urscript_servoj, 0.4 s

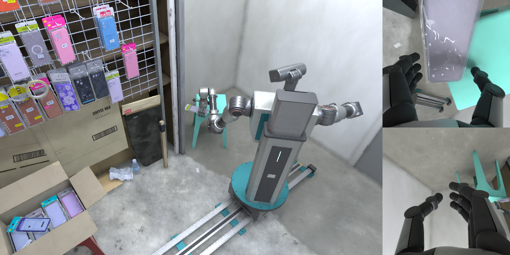R joints 68 50 -125 136 -4 -59 -3, 434 -125 523, 53 35 -77, -55 83 0, 13, tips 0 -16 145, 23 15 147, 0 14 147, -23 14 147. L joints 17 18 11 92 18 -103 158, 541 505 454, 16 -4 -99, 96 -21 17, 103, tips 0 61 145, 23 -59 146, 0 -59 146, -23 -59 147. Torso joints 402. Base. Camera -1206 367 1937, 71 10 -69, 15 -99 1
servoj([1.1802, 0.8713, -2.1882, 2.3654, -0.0777, -1.0338, -0.0476]) # right
rq_move(229) # right
set_thumb([0.000, -0.016, 0.145]) # right
set_index([0.023, 0.015, 0.147]) # right
set_middle([0.000, 0.014, 0.147]) # right
set_ring([-0.023, 0.014, 0.147]) # right
servoj([0.2994, 0.3128, 0.1958, 1.6023, 0.3195, -1.8024, 2.7556]) # left
rq_move(46) # left
set_thumb([0.000, 0.061, 0.145]) # left
set_index([0.023, -0.059, 0.146]) # left
set_middle([0.000, -0.059, 0.146]) # left
set_ring([-0.023, -0.059, 0.147]) # left
set_torso([0.402])
set_base([0.000, 0.000, 0.0000])

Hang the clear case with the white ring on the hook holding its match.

servoj([1.1814, 0.8708, -2.1881, 2.3670, -0.0761, -1.0357, -0.0482]) # right
rq_move(230) # right
set_index([0.023, 0.014, 0.147]) # right
set_middle([0.000, 0.014, 0.146]) # right
set_ring([-0.023, 0.014, 0.146]) # right
servoj([0.3767, 0.3607, 0.1613, 1.5774, 0.3165, -1.9162, 2.7696]) # left
rq_move(58) # left
set_thumb([0.000, 0.056, 0.145]) # left
set_index([0.023, -0.056, 0.146]) # left
set_middle([0.000, -0.056, 0.146]) # left
set_ring([-0.023, -0.057, 0.147]) # left
set_base([0.000, 0.000, 0.0001])
